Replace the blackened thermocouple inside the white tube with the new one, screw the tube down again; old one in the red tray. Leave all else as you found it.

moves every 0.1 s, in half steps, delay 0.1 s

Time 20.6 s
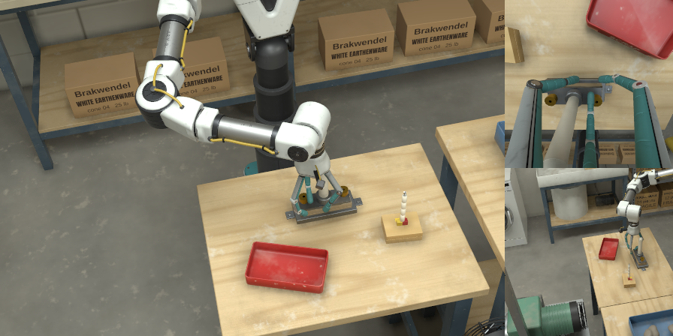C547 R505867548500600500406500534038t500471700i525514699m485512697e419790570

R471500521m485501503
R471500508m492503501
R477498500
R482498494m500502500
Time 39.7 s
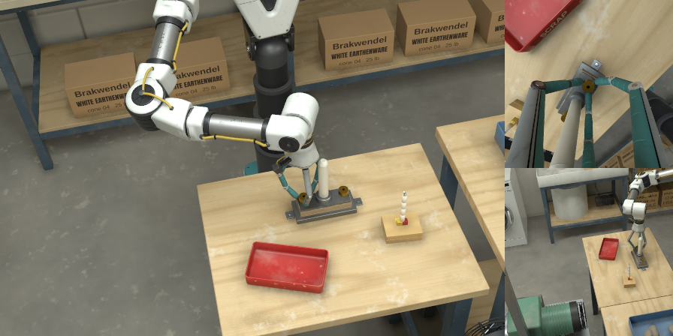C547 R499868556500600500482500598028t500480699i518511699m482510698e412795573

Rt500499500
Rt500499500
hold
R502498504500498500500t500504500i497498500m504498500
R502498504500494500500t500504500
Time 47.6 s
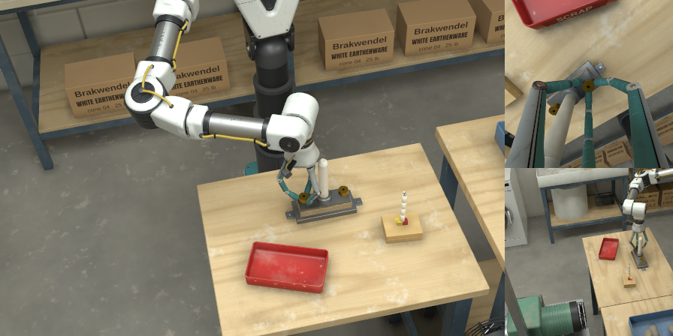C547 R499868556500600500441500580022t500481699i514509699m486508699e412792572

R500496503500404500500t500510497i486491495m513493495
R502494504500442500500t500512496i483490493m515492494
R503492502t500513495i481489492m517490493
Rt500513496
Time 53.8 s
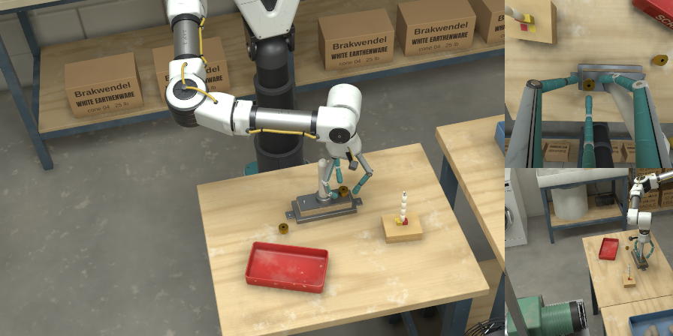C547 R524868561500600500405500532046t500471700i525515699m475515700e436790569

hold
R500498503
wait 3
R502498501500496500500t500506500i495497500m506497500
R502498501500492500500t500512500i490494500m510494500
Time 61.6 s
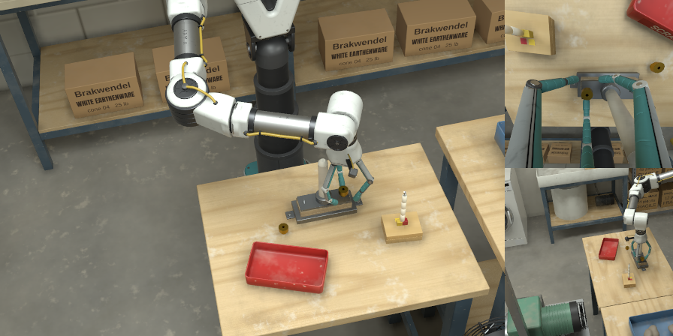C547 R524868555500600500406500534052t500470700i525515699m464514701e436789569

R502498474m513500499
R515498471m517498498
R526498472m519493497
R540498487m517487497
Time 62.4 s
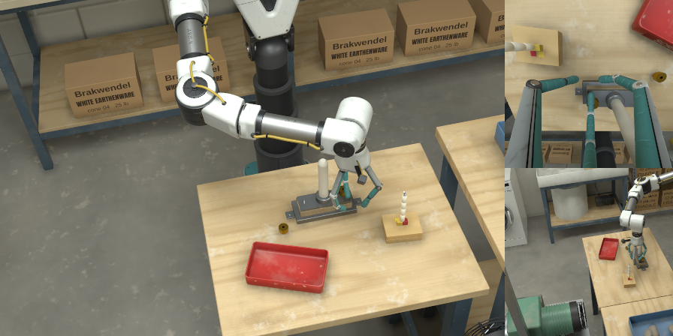C547 R529868551500600500406500534040t500470700i525515699m485513697e443788569

R478498529m492504502
R472498517m493505501
R472498511m495506501
R478500519m497509501
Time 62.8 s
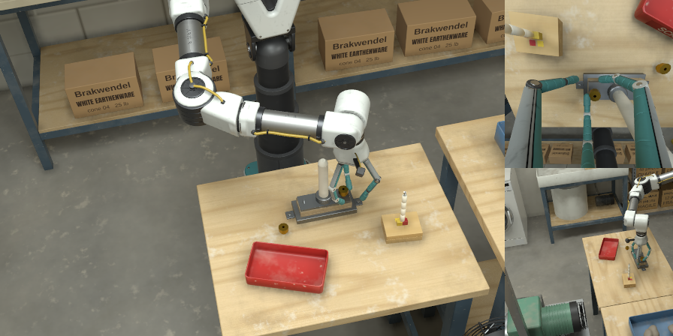C547 R528867556500600500406501534043t500470700i525515699m476507699e439789569

R484502528
R491502528m503506500
R497500523m502501500
R499498514m501498500
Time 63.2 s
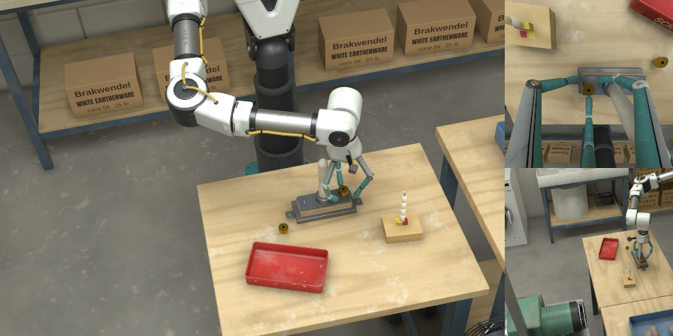C547 R524868559500600500406500534048t500470700i525515699m473517700e436789569

R501498508m501497500
hold
hold
hold
hold
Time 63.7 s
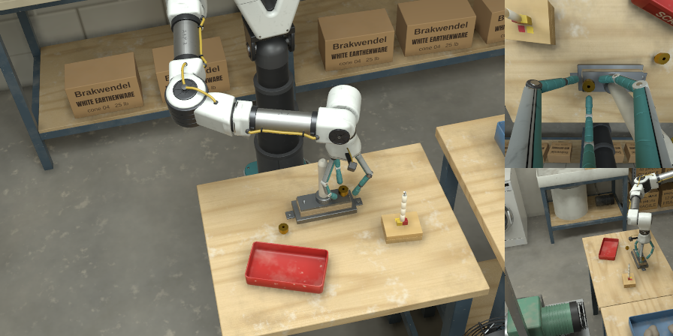C547 R524868561500600500406500534046t500470700i525515699m475515700e436790569

hold
R505496484
R507494468
R501494466
R495496476
R490498483
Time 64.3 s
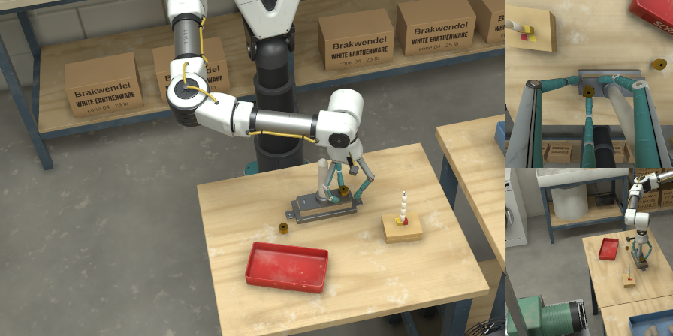C547 R525867556500600500406500534049t500470700i525515699m471517700e436789569

R492498481m506498499
R495498476m509497498
R502498474m512496498
R515498471m514493497
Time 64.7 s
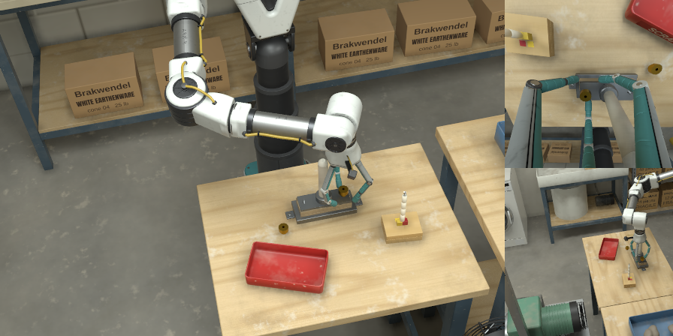C547 R523867554500600501406500534053t500470700i525515699m465520701e436789569

R528498473m515488497
R538498489m513486497
R544498508m507488498
R535498529m499492499
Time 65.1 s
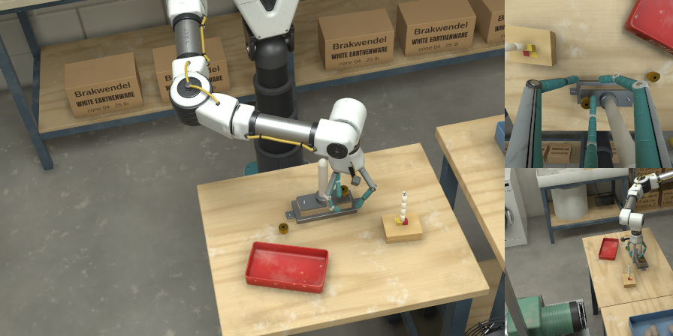C547 R527867549500600501406500534041t500470700i525515699m483513698e441788569

R517498538m493501501
R495498536m492503502
R478498529m494504502
R471498518m497502501
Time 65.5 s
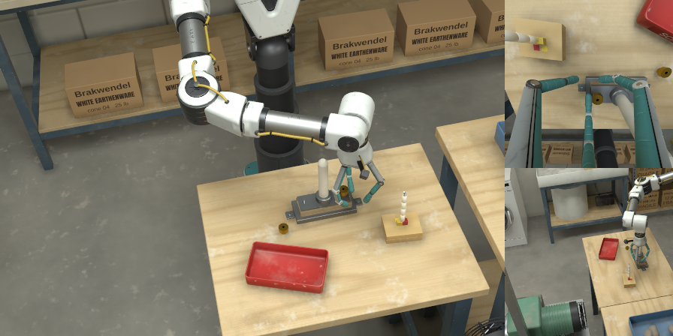C547 R530867554500600500406500534043t500470700i525515699m478512698e442789569

R471498508m498503501
R474498501m500507501
R478500493m502507500
R482500487m505507500
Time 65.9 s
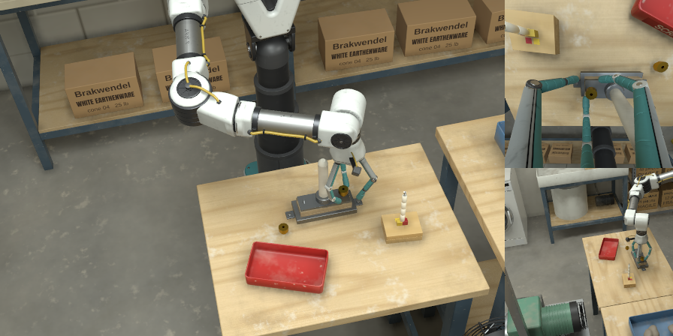C547 R526867556501600500406501534048t500470700i525515699m469510700e437789569

R487500480m509506499
R495498476m511503499
R503498472m511498498
R517496475m508495498
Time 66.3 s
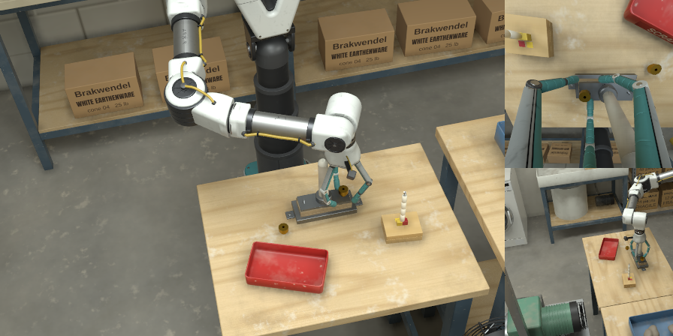C547 R523867553500600500406500534050t500470700i525515699m472522700e435789569

R529498479m506495499
R538498493m502496500
R541498509m501495500
R534498528m497494500
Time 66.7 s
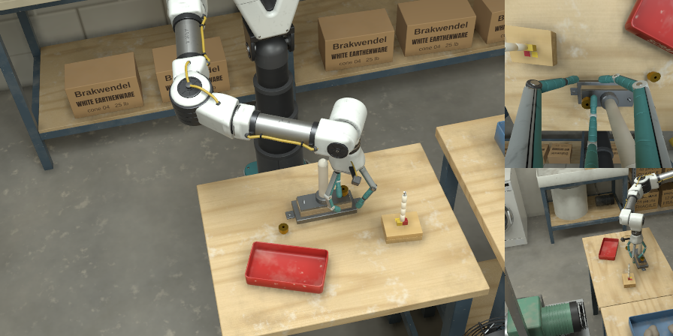C547 R526867549500600500406500534045t500470700i525515699m483523698e440788569

R518498539m493496501
R497498540m489497502
R479498534m484499503
R471498521m485502503
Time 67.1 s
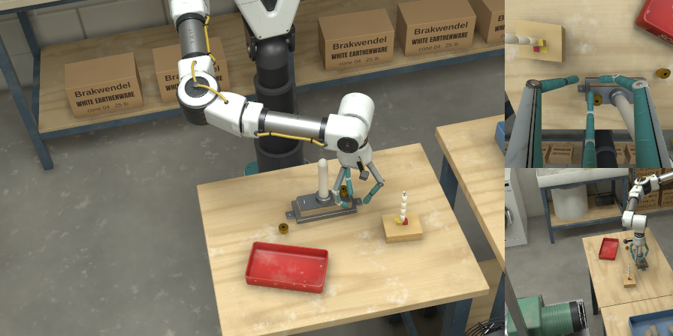C547 R530867554500600500406500534039t500470700i525515699m484511697e442788569

R471500508m491503502
R477498500m496504501
R481498496m500503500
R486498489m504502499
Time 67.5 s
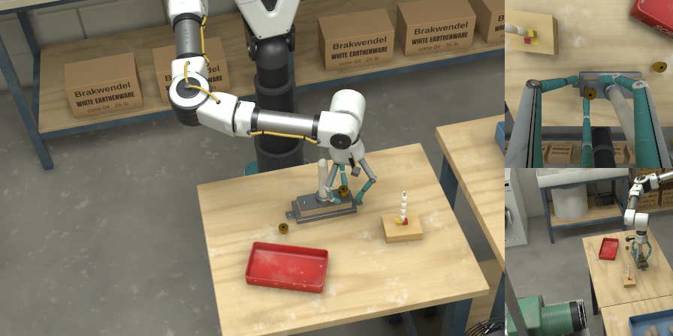C547 R525867556500600500406500534050t500470700i525515699m466513701e437789569

R492498484m506502499
R497498478m509501499
R505498474m511498499
R516498472m513495498
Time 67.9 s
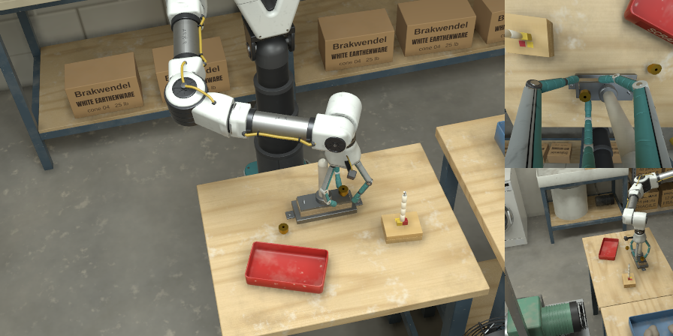C547 R523867554500600500406500534053t500470700i525515699m465520701e435788569

R528498473m514491498
R540496487m514487497
R545496507m509488498
R539494527m505487498
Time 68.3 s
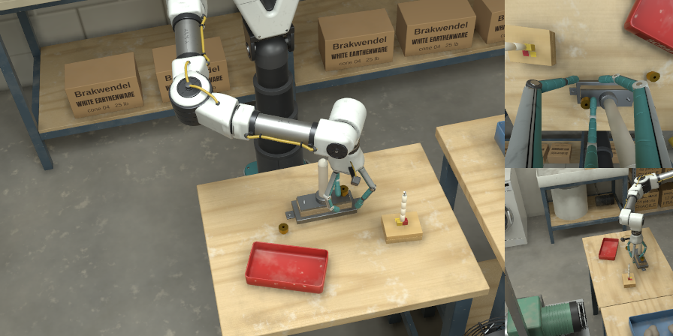C547 R525868549500600501406499534048t500470700i525515699m479526699e439788569

R520498540m497492500
R495498539m493499501
R478498529m492502502
R472498517m494505502
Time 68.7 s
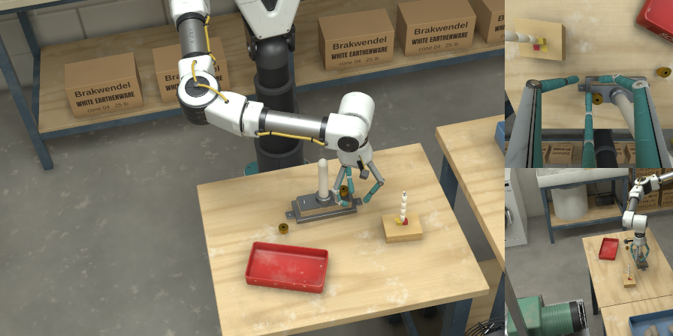C547 R530867554500600500406500534041t500470700i525515699m481510698e442788569

R473498509m496506501
R478500519m499508501
R484502528
R491504528m504505500
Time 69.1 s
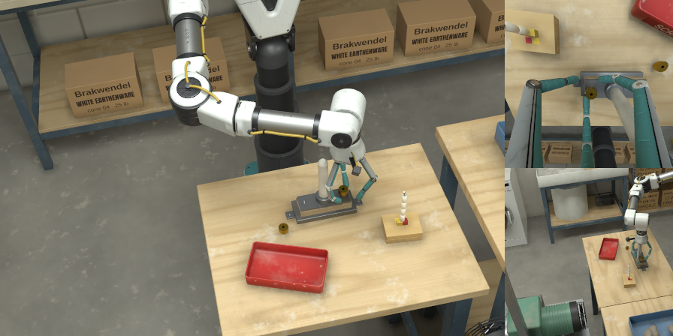C547 R526867557500600500406500534048t500470700i525515699m471513700e437789569

R499502524m502500500
R501500516m501498499
hold
hold
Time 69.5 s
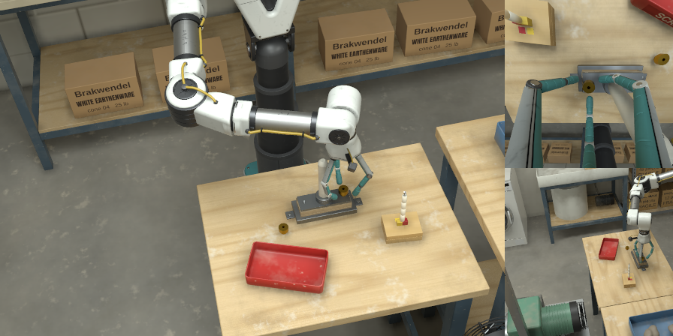C547 R524868561500600500406500534047t500470700i525515699m474516700e436789569

hold
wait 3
R505494484
R507492468
R501492466
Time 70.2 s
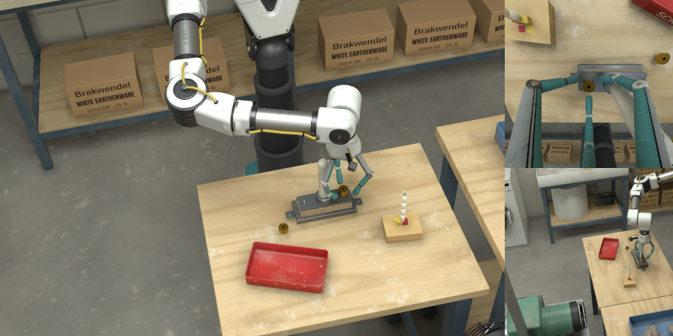C547 R524868560500600500406500534046t500470700i525515699m475515699e436789569

R494496475
R489498482
R492498481m506498500
R497498478m509497499
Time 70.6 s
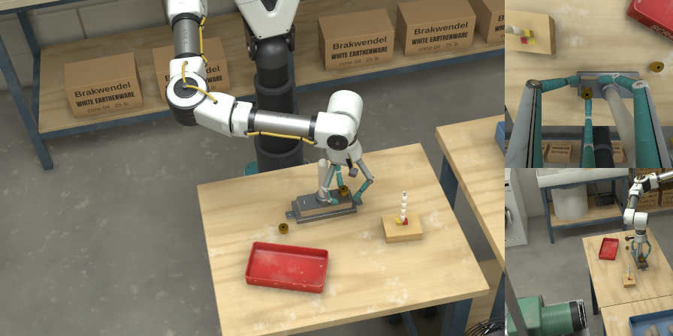C547 R524867555500600500406500534051t500470700i525515699m467517700e436788569

R503498472m511495499
R515498471m513492498
R528498473m513488497
R540498490m511486497
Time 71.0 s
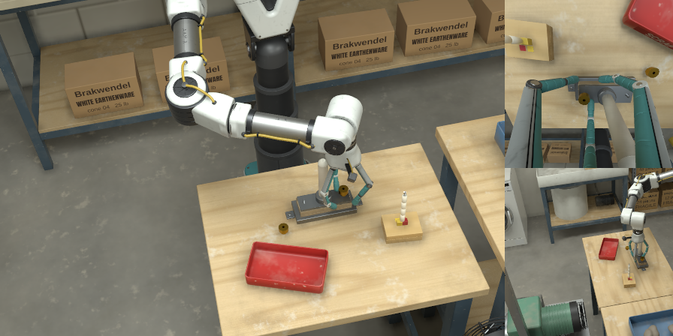C547 R523867551500600501406500534051t500470700i525515699m471524701e437788568

R544498508m507488498
R535498529m500491499
R517498538m495500501
R495498536m492503502
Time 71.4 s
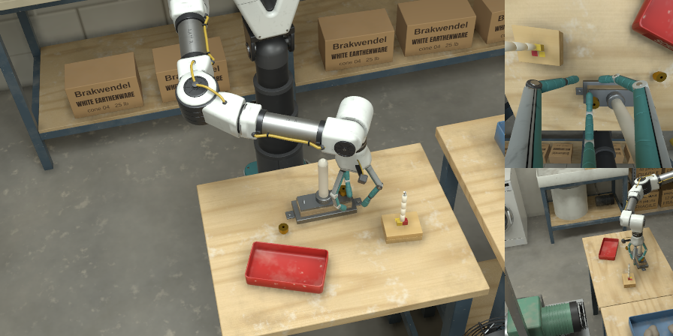C547 R530867551500600500406500534040t500470700i525515699m483511698e443788569

R478498529m493505502
R471498518
R471498508
R474498501m500507500
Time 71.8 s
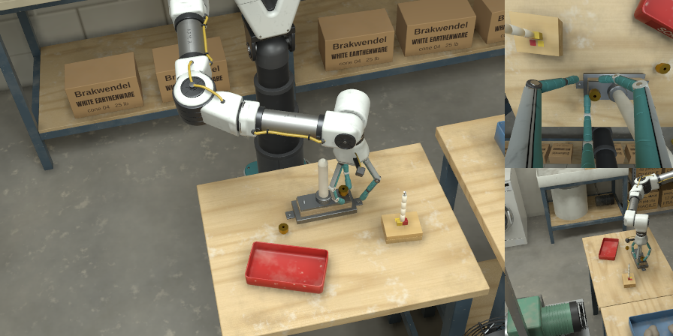C547 R528867556500600500406501534045t500470700i525515699m474509699e439788569

R478498493
R482498487m505506499
R489498482m509505499
R495498476m511503499
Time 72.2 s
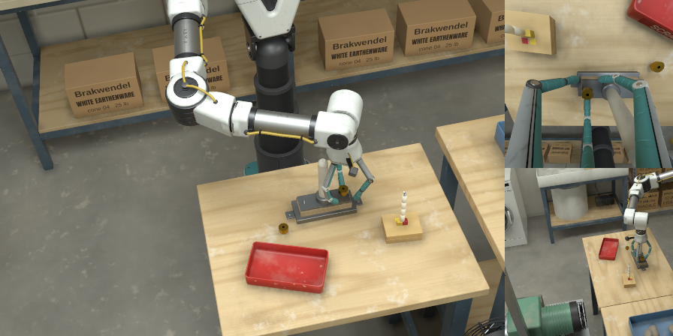C547 R524867556500600500406500534051t500470700i525515699m467516700e436788568

R503498472m512499499
R516498472m509495499
R527498478m506495499
R539498492
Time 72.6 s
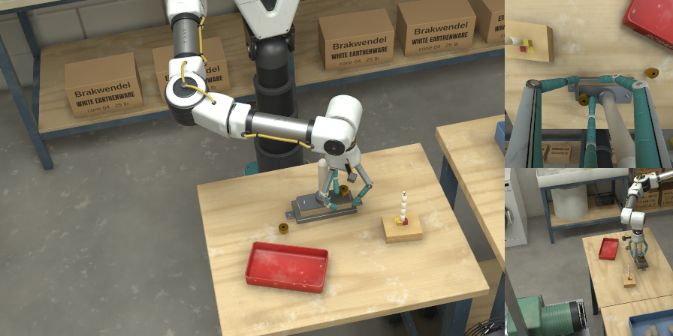C547 R523867551500600500406500534047t500470700i525515699m479522699e436788568

R543498510
R538498529m496497501
R524498541m493498501
R505498549m490498502
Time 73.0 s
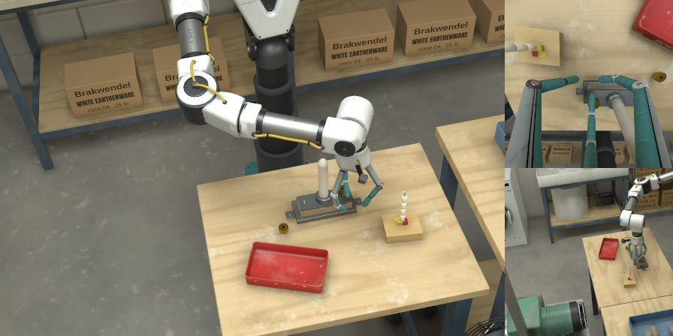C547 R530867551500600500406500534041t500470700i525515699m485516698e443788569

R487498550m492499501
R471500541
R465502529m499501500
R468504519
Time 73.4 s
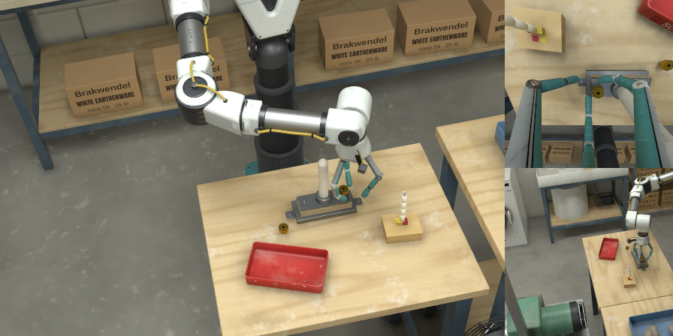C547 R529867559500600500406500534046t500470700i525515699m474514700e440789569

R479502511
R490500507
hold
hold
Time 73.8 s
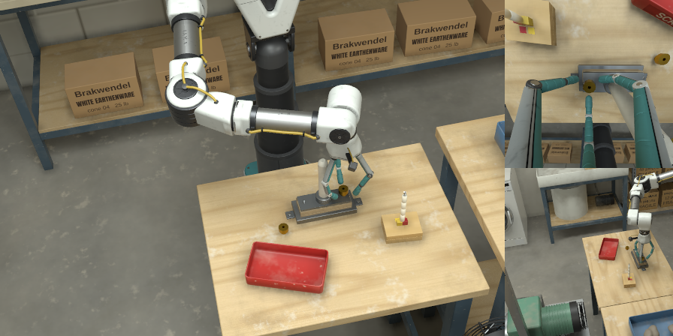C547 R524868561500600500406500534046t500470700i525515699m475515700e436789569

hold
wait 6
R500498503500496500500t500506500i496497500m505497500
R500496503500494500500t500511500i491495500m510494500
R500496503500490500500t500512500i490494500m510494500
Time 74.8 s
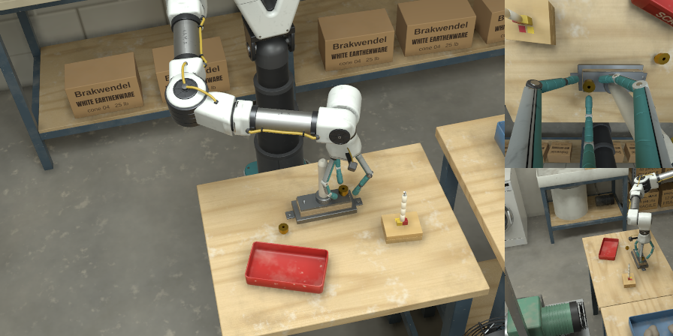C547 R524868561500600500406500533043t500472700i524514699m476514700e436789569

R502496501500484500500t500502500i499500500m501499500
R503498502500458500500t500505498i494497498m506496498
R502498504500428500500t500510497i488493496m512493496
R502498504500404500500t500514496i484490494m516491494
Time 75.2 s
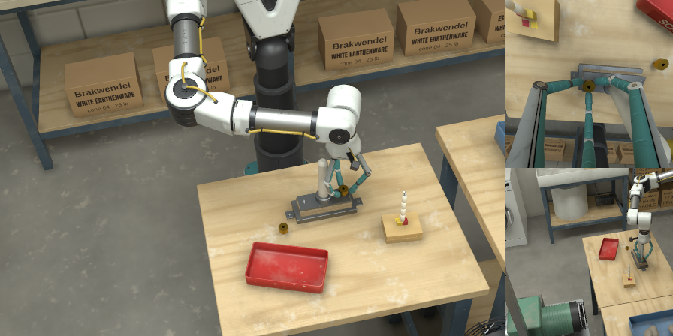C547 R524868561500600500403500523025t500481699i517510699m484509699e436789569

R500498503500390500500
R500498503500386500500t500510497i486490495m513494496
R500496503500390500500
R502494504500424500500i487489495
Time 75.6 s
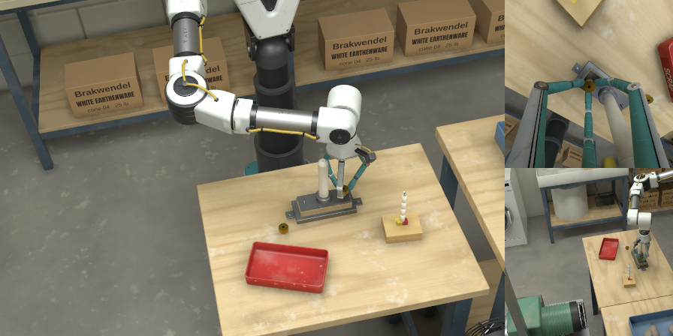C547 R524868561500600500407500462021t500484699i515510699m486507699e436787568

R502492504500460500500m514495495
hold
Rt500511496i485488494m516493494
Rt500513496i482487493m518491493
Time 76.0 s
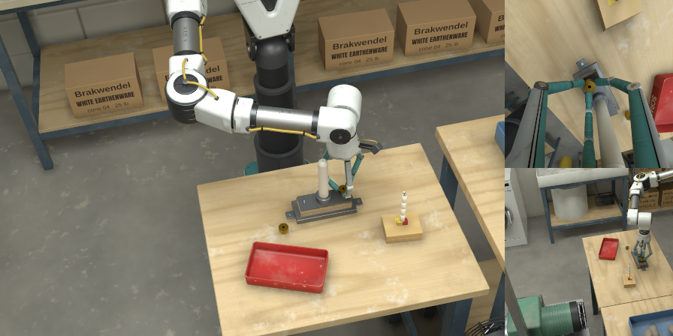C547 R524867561500600500425500434021t500484699i515510699m486508699e436785568

Rt500514495i480485491m520490492
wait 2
R503496502498504499500t500507498i490493497m510495497
R503498502498514499500t500500501i500500501m500500501
R503498502500544500500t500499500i501500500m499500500
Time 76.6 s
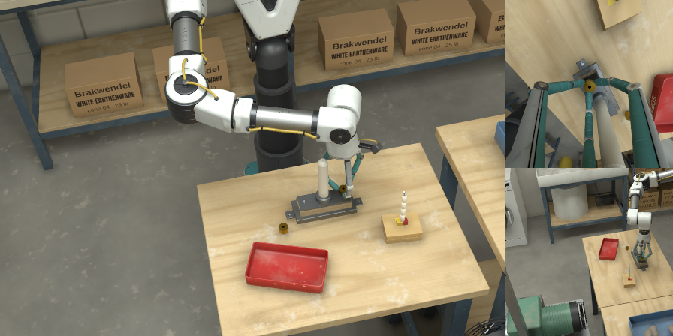C547 R524867561500600500424500435021t500484698i516510699m486508699e436785568

R502500501500578500500t500498499i501500499m499500499
R502500501500602500500t500498499i501501499m499500499
R500500503499614502500t500498500i501501500m499501500
R499500504499618502500i501501500m499501500
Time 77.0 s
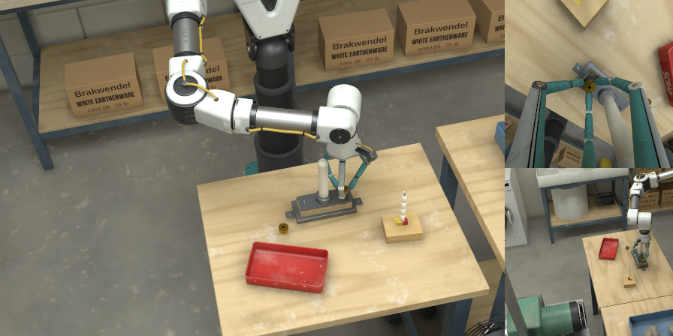C547 R524867561501600500403501475026t500482698i517511699m484509699e436787568

R500498503500614500500t500499500m498501500
R502498501500582500500t500498501i501500500m498501500
Rt500498501m498501500
Rt500498501
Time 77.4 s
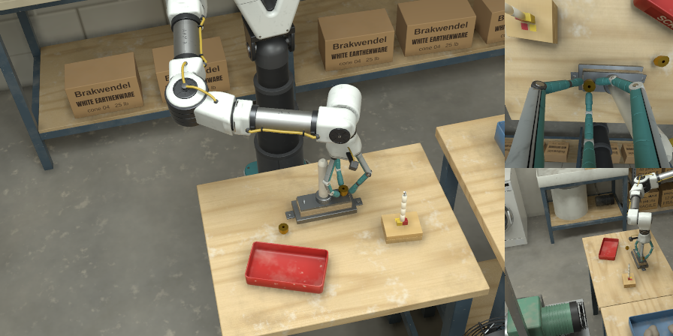C547 R524867561500600500406500534029t500480699i518512699m482511699e436789569

hold
Rt500499500
hold
R500498503500498500500t500505500i497498500m504498500
R500498503500494500500t500505500
R500498503500492500500t500505500i497498500m504498500
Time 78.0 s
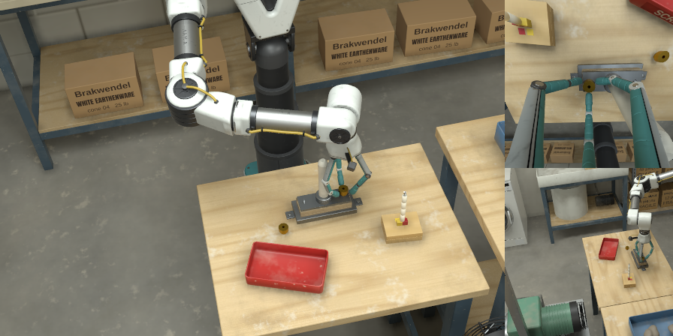C547 R524867561500600500407500536027t500481699i517511699m483510699e436789569

R500498503500490500500t500499500i501500500m504498500
R502498504500472500500t500502499i498498499m502499499
R500498503500442500500t500507498i492495498m506496498
R502498501500412500500t500509498i491494497m508495497
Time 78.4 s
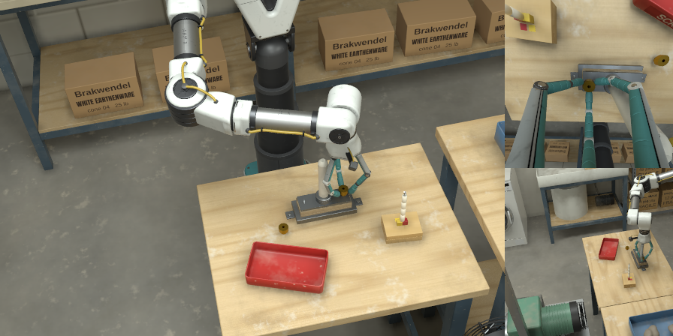C547 R524867561500600500404500529024t500481699i517510699m486509699e436789569

R502498501500392500500t500509497i490493496m510495496
R502498504500384500500t500510497i489491496m513494496
R502498504500382500500t500511496i488491495m514494495
R502496504500404500500
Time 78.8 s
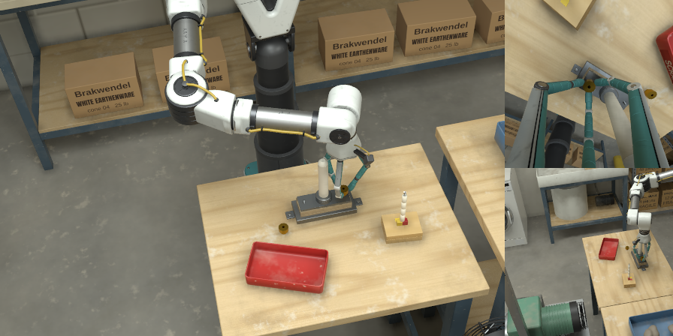C547 R524868561500600500404500472021t500484699i515510699m486508699e436787568

R502494504500440500500t500510497i488490495m513493495
R502492501
hold
Rt500511496i485489494m515492494
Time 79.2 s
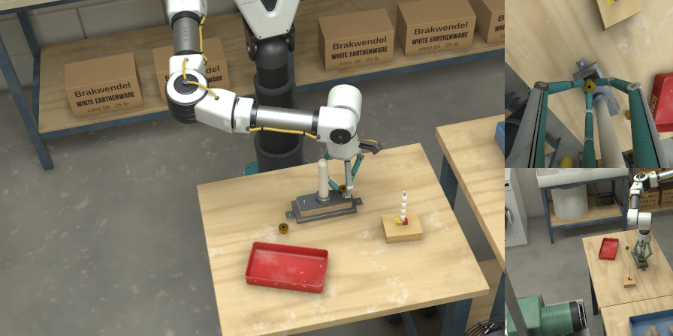C547 R524867561500600500425500434020t500484699i515510699m487508699e436785568

Rt500513495i483488493m518491493
Rt500515495i482487492m520490492
hold
R502494504t500511497i486490495m515492495
R502496504498504499500t500504499i495497499m505497499
R502498504498514499500t500499500i501500500m499500500
R502500504500546500500t500499500i501500500m499500500
